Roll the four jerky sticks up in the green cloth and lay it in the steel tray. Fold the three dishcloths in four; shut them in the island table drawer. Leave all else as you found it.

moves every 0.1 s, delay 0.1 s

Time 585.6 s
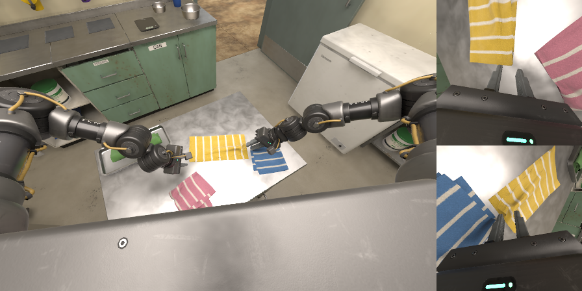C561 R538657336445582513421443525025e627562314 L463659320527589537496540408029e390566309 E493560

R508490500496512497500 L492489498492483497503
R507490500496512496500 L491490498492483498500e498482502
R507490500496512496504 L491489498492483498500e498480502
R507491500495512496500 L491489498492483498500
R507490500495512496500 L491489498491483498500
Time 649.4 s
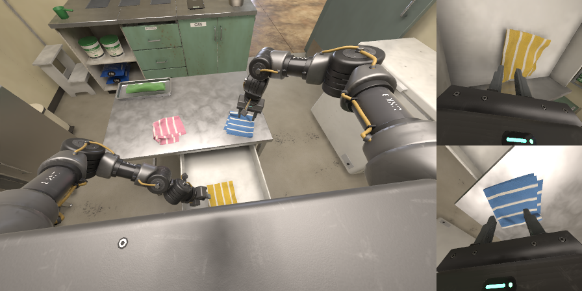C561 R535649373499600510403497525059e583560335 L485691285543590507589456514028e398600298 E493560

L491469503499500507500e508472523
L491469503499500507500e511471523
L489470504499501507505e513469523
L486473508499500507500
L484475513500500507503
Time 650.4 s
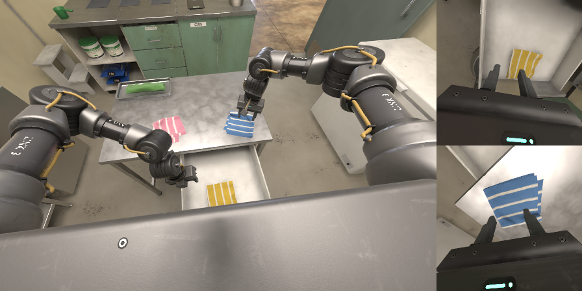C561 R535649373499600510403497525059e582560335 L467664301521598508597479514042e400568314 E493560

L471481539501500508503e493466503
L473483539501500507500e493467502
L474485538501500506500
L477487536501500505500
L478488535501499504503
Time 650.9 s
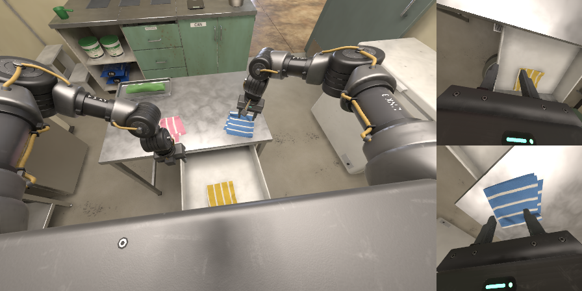C561 R535650373499600510403497525059e582560335 L453656320509599509598489514045e395553314 E493560

L479489535500499503500
L480489535500499503500
L481489535
L481490536500500502504
L480491536500500503500
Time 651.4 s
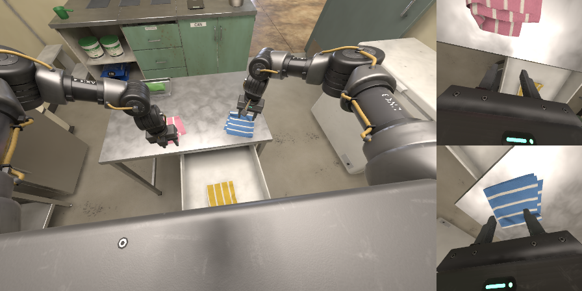C561 R535650373499600510403497525059e582560335 L443650338505599509599494515052e392547313 E493560

L481492537500500503500e507490503
L482493537500499503500e509492504
L483493538500499503503e511495505
L483495538e515496506
L484496537500500502500e515498507
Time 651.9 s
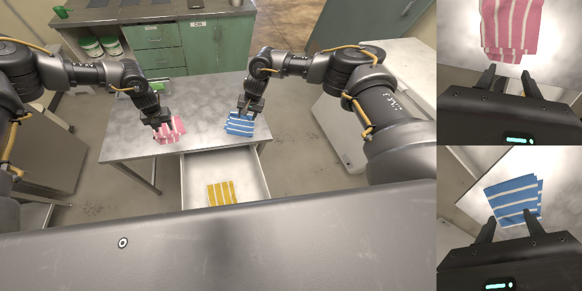C561 R535649373499600510403496525059e582560335 L434646357500600508599498516055e397543315 E493560

L489498524
L496499509
hold
hold
hold
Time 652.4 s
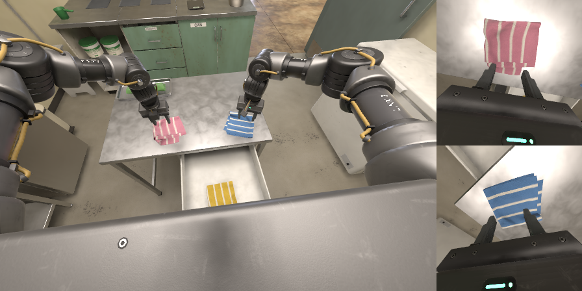C561 R535650373499600510403497525059e582561335 L432647364499600508599500516055e400545316 E493560

R492516507497500500500
R484531514495500500496
R481536514493500499500
R484531511494500499500
R491525507
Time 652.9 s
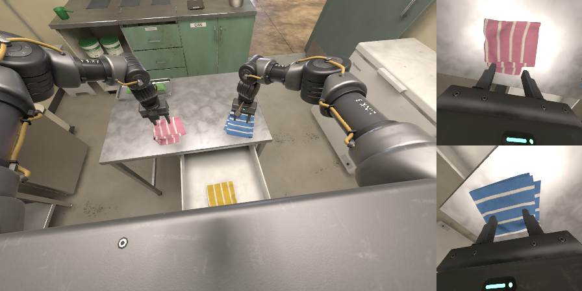C561 R529663378500600501403499526055e565568335 L432647363499600509599500516055e400545316 E493560

R496520504
R499516502500500500500
R499512501
R499507501
hold
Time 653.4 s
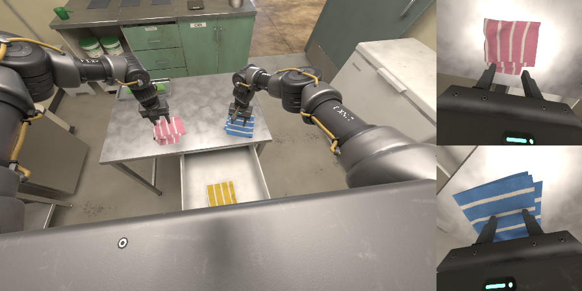C561 R527670379500600500403500526055e556573334 L432647363499600509599500516055e400545316 E493560

R499500500
hold
hold
hold
hold
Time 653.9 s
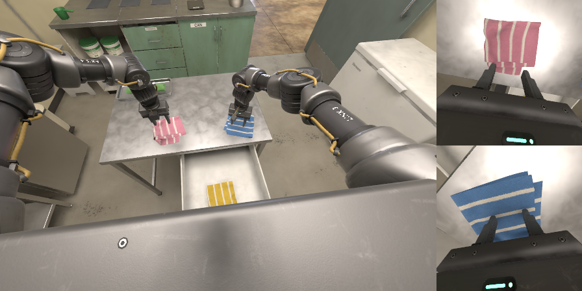C561 R527671379500600500403500526055e556573334 L432647363499600509599500516055e400545316 E493560

R500501500
R500502500
R500502500
R500502500
R500502500
R500503500
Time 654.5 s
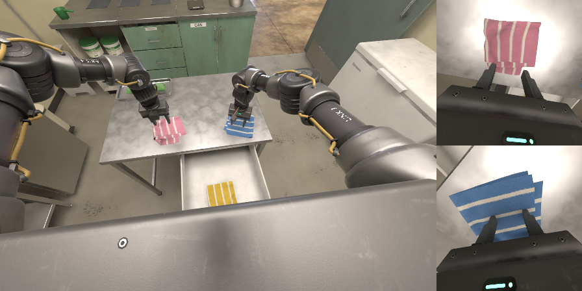C561 R527672379500600500403500526055e556574333 L432647363499600509599500516055e400545316 E493560

R500502500
R500502500
R500502499500504500500
R500503499500508500500
R501503499500510500500
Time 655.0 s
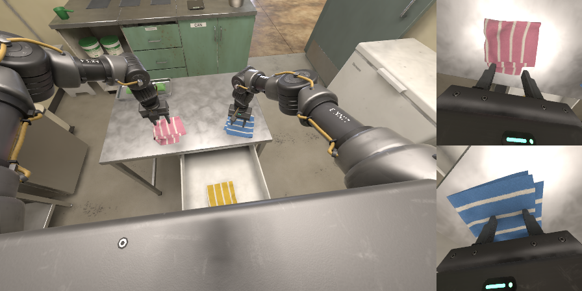C561 R527672379500600500404500529055e555575333 L432647364499600509599500516055e400545317 E493560

R501502499500511500500
R501502498500511500500
R501503497500511500500
R501503497500511500500
R501502496499511500500
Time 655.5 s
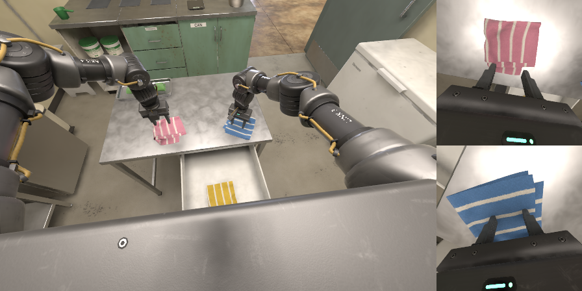C561 R527673379500600501411499546055e557576333 L432647363499600509599500516055e400545317 E493560

R501502496499511499500
R501502496500511499500
R500503496500511500500
R501503495500511500500
R501502494499511500500
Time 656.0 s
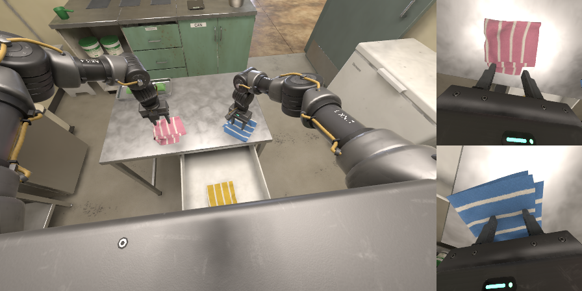C561 R527672377500600501421499562055e560577333 L432647363499600509599499516055e400545317 E493560

R501502494499510500500
R501502494499510500500
R502503493500511500500
R502503492500511500500
R502502492500511500500
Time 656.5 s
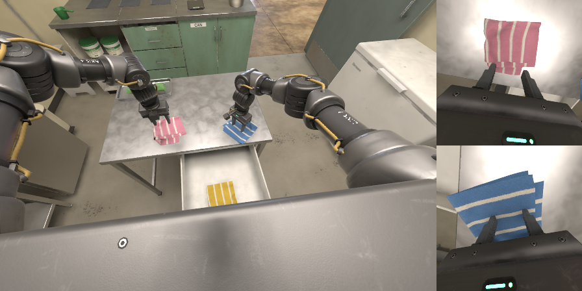C561 R527673375500600501434499575055e564578332 L432647363499600509599499516055e400545316 E493560

R501502493499511500500
R501502493499511500500
R501503492499510500500
R501503491500511500500
R502502490500511500500
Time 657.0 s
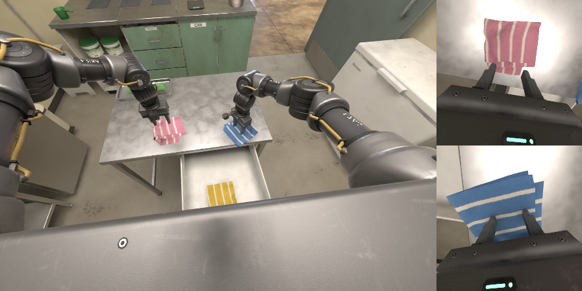C561 R528673371499600501449499586055e568580332 L432647363499600509599499516055e400545316 E493560

R502502490499511499500
R502503491499510500500
R501503491499510500500
R502502490500511500500
R502502489500511500500
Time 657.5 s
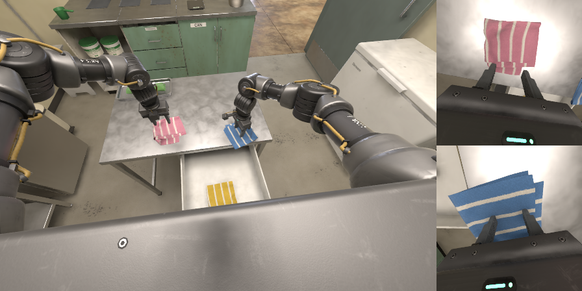C561 R528673367500600501465499594055e572582330 L432647363499600509599499516055e400545316 E493560

R502503489499511500500
R501503489499511500500
R501502489499511500500
R502502489499510500500
R501503492
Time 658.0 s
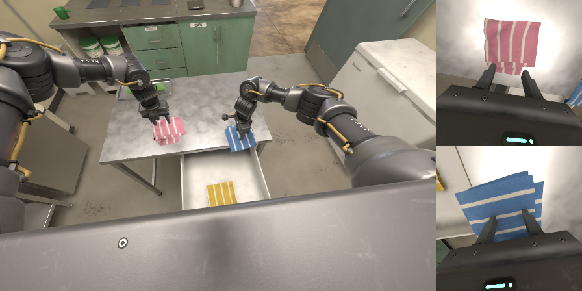C561 R528672362500600500483499599055e575585329 L432647364499600509599499516055e400545317 E493560

R501503496500503500500
hold
hold
hold
R500493498501499501500
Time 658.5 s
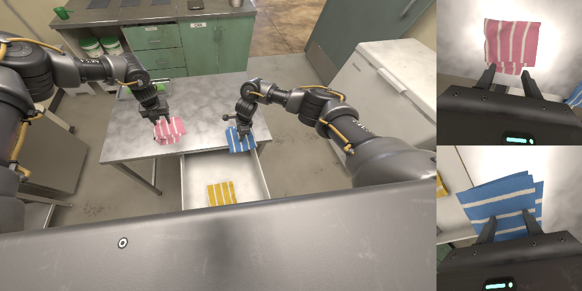C561 R528673361499600501488499599055e576585329 L432647364499600509599500516055e400545317 E493560

R500485496503498503500e518489503
R500481495505498504500e523483504
R501483492505499504503e524484502
R500486489508499505500e526491497
R501490486511499505500
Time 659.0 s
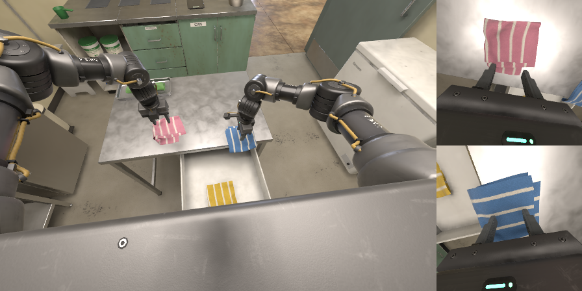C561 R528664358494600508485491599058e586578329 L432646363499600509599500516055e400544316 E493560

R502491483513498506500
R503492480513498506503
R504492477513499506500
R503493477513499506500
R502495478513499506500
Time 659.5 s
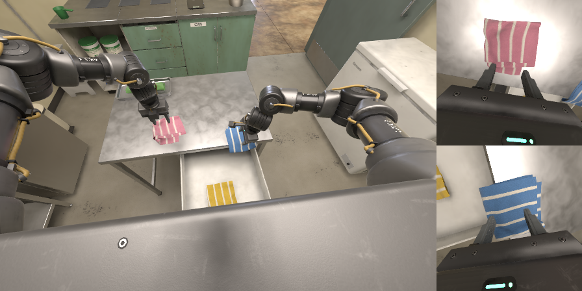C561 R529660349484594530485468594061e602581322 L432646363499600509599500516055e400544316 E493560

R502497481514499506504
R502499484514499505500
R502500487513499504500
R501502489512499503500
R500504490511499503500
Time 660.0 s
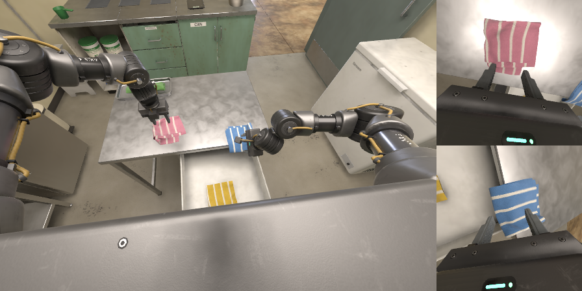C561 R530659340476583550487446583065e613590311 L432646363499600509599500516055e400544316 E493560

R499504491510500502505
R500503494509500502500e516525465
R500504496508500502500e510527467
R502504498509500502500e503527470
R501506498511499502500e495532470
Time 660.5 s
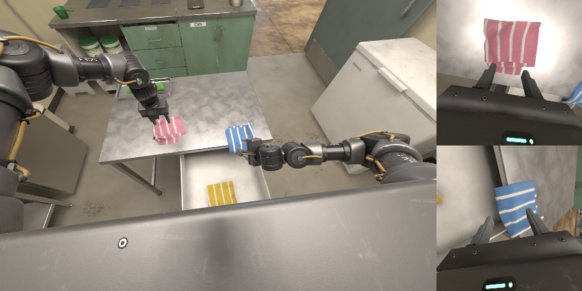C561 R530661336474574562489434574070e620602295 L432646363499600509599500516055e400544316 E493560

R502508500513500502505e490536467
R502511504514500502500e488532471
R500513508515500502503
R498514512514500502500
R498515514513500502500
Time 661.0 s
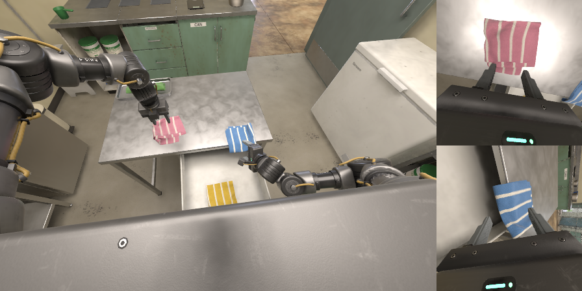C561 R531667337471559576491420559078e615616283 L432646364499600509599500516055e400544316 E493560

R497514514509500502500
R497513514
R497511516501500500500
R498510518
R497509519
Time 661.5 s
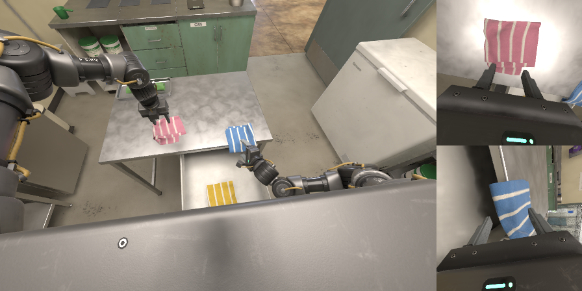C561 R530674345470550581492414550078e611618284 L432646363499600509599500516055e400544316 E493560

R497507520
R498504514
hold
hold
R500500499
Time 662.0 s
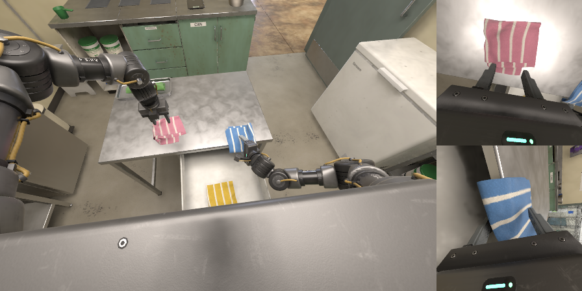C561 R529676351470550581492414550078e609617286 L432646363499600509599500516055e400544316 E493560

hold
hold
R500498498500500500490
R500496497500500500479
R500496496
